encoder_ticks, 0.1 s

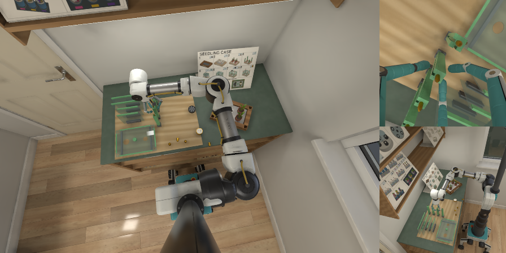R joints 100 3 -96 88 99 -85 -6, 551 149 154, 0 0 -100, 0 100 0, 33, tips 0 -33 199, 15 9 199, -16 9 199. Torso joints 371. Base. Camera 57 -12 1030, 35 -6 -93, -17 -99 0
3189,2083,953,3044,3173,1082,1976,33,0,-33,199,15,9,199,-16,9,199,371,0,0,2048

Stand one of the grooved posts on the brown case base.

3161,2082,932,3049,3145,1107,1981,33,0,-33,200,15,9,199,-16,9,199,371,0,0,2048
